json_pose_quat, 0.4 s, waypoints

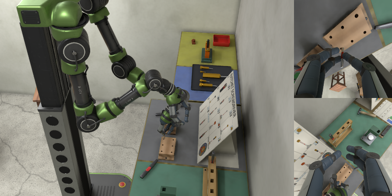R 522 -198 1173, 37 -44 -82, -77 -64 0, 11, tips 0 -12 146, 12 17 146, -12 14 146. L 440 -40 940, -11 5 -99, -75 -66 5, 3, tips 0 7 144, 12 -17 147, -12 -9 146. Base. Camera 424 -1361 2223, -4 78 -62, 100 4 -2
{"right": {"position": [0.522, -0.198, 1.173], "rotation": [0.128, 0.864, -0.403, 0.273], "gripper": 0.011, "thumb": [0.000, -0.012, 0.146], "index": [0.012, 0.017, 0.146], "middle": [-0.012, 0.014, 0.146]}, "left": {"position": [0.440, -0.040, 0.940], "rotation": [0.002, 0.909, -0.412, -0.062], "gripper": 0.003, "thumb": [0.000, 0.007, 0.144], "index": [0.012, -0.017, 0.147], "middle": [-0.012, -0.009, 0.146]}, "base": [0.000, 0.000, 0.000]}

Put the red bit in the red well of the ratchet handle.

{"right": {"position": [0.522, -0.197, 1.173]}, "left": {"position": [0.435, -0.072, 0.950], "rotation": [0.037, 0.793, -0.595, 0.129], "gripper": 0.000, "thumb": [0.000, 0.002, 0.142], "middle": [-0.012, -0.003, 0.144]}}
